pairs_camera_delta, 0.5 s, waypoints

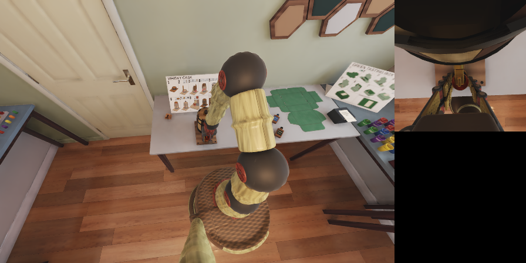R 73 50 990, -2 36 93, 100 -8 5, 40. Base. Camera 942, 0 -49 -87

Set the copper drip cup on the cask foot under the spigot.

position x=+0 y=+2 z=+13 rotation rx=+0.2 ry=+0.0 rz=+0.0 grip=-3 | base forward=+0 left=+0 turn_left=+0.0
